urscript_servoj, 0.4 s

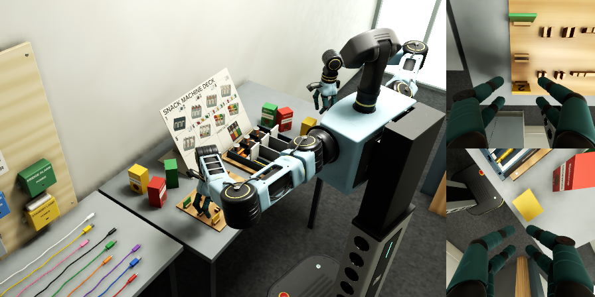R joints 125 75 -123 131 97 -85 76, 362 -269 965, 0 0 -100, 92 -39 0, 16, tips 18 -16 131, 19 16 131, -19 16 131, -19 -16 131. L joints 77 100 -93 128 -96 79 -50, 313 391 876, -5 -1 -100, 20 -98 0, 51, tips 19 34 131, 19 -34 131, -19 -34 131, -19 34 131. Torso joints 681. Base. Camera -464 1039 1948, 58 -52 -63, -67 -75 1
servoj([2.1776, 1.3138, -2.1497, 2.2877, 1.6884, -1.4837, 1.3274]) # right
rq_move(218) # right
set_thumb([0.018, -0.016, 0.131]) # right
set_index([0.019, 0.016, 0.131]) # right
set_middle([-0.019, 0.016, 0.131]) # right
set_ring([-0.019, -0.016, 0.131]) # right
servoj([1.3480, 1.7449, -1.6218, 2.2369, -1.6792, 1.3731, -0.8644]) # left
rq_move(138) # left
set_thumb([0.019, 0.034, 0.131]) # left
set_index([0.019, -0.034, 0.131]) # left
set_middle([-0.019, -0.034, 0.131]) # left
set_ring([-0.019, 0.034, 0.131]) # left
set_torso([0.681])
set_base([0.000, 0.000, 0.0000])

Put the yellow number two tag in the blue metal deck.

set_thumb([0.018, -0.017, 0.131]) # right
set_ring([-0.019, -0.017, 0.131]) # right
servoj([1.3017, 1.7181, -1.6623, 2.2156, -1.7281, 1.3005, -0.8501]) # left
rq_move(137) # left
set_index([0.019, -0.033, 0.131]) # left
set_base([0.000, 0.000, 0.0002])
